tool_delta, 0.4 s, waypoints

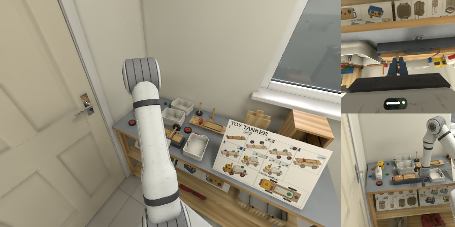R -18 691 600, 36 67 65, -88 0 48, 7. Base. Head -51 39. Camera 1533, 0 63 78, 100 0 0

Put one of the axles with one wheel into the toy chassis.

R516498513500500500493 B500500500
